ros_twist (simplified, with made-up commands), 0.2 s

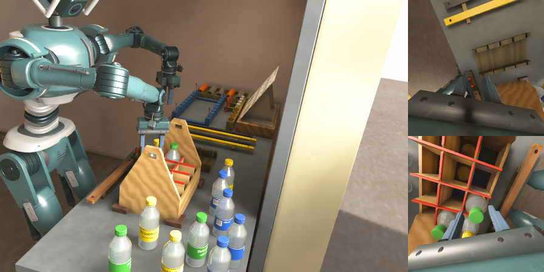R 385 26 924, 0 0 -100, -87 -49 0, 56. L 322 360 1006, 0 0 -100, 86 -51 0, 32. Base. Camera 801 -1150 1539, -17 90 -40, 96 24 12

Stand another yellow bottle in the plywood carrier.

right_twist: {linear: {x: 0.010, y: -0.010, z: 0.127}, angular: {x: 0.00, y: 0.00, z: 0.00}}
right_gripper: {position: 0.056}
left_twist: {linear: {x: 0.000, y: 0.000, z: 0.000}, angular: {x: 0.00, y: 0.00, z: 0.00}}
left_gripper: {position: 0.032}
cmd_vel: {linear: {x: 0.000, y: 0.000}, angular: {z: 0.00}}
